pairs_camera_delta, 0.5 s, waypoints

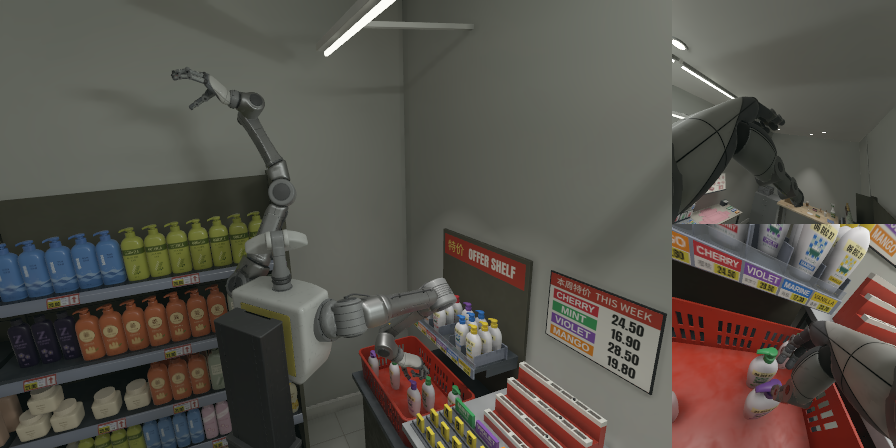R 344 664 1506, 17 89 41, 98 -12 -15, 34, tips 14 25 134, 26 76 135, 6 76 135, -11 43 71. L -523 -462 1192, -96 26 -5, 11 58 81, 104, tips 9 10 133, 25 -112 135, 6 -113 135, -11 -113 131. Base. Camera 1855, -7 -97 -25

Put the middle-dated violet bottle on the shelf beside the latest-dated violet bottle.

R: position x=-4 y=+41 z=+7 rotation rx=+1.1 ry=+0.5 rz=-0.1 grip=-6 thumb thumb_x=+1 thumb_y=+4 thumb_z=+0 index index_x=+0 index_y=-5 index_z=+0 middle middle_x=+0 middle_y=-4 middle_z=+0 ring ring_x=+0 ring_y=+0 ring_z=+0 | L: position x=+0 y=+0 z=+0 rotation rx=+0.0 ry=+0.0 rz=+0.0 | base forward=+0 left=+0 turn_left=+0.0
